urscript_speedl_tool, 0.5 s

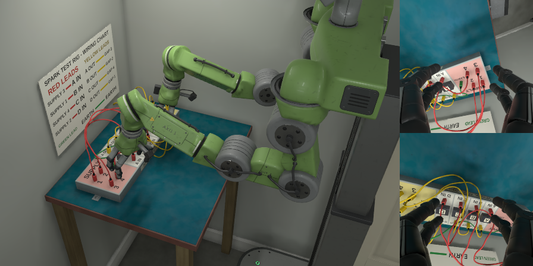R -111 932 1186, -20 98 0, -6 -1 -100, 90, tips 18 -53 147, 18 53 146, -18 53 147, -18 -53 147. L -204 932 963, -15 98 14, -71 0 -70, 89, tips 18 53 147, 18 -52 147, -18 -52 147, -18 52 146. Base. Camera 1092, 1 64 77, 100 -2 0

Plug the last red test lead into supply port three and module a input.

speedl(in_tool([0.078, -0.102, -0.027, 0.00, -0.10, 0.00]), a=5) # right
rq_move(72) # right
set_thumb([0.000, 0.000, 0.000]) # right
set_index([0.000, 0.000, 0.000]) # right
set_middle([0.000, 0.000, 0.000]) # right
set_ring([0.000, 0.000, 0.000]) # right
speedl(in_tool([0.035, -0.040, -0.016, -0.03, -0.09, -0.09]), a=5) # left
rq_move(73) # left
set_thumb([0.000, 0.000, 0.000]) # left
set_index([0.000, 0.000, 0.000]) # left
set_middle([0.000, 0.000, 0.000]) # left
set_ring([0.000, 0.000, 0.000]) # left
set_base([0.000, 0.000, 0.000])
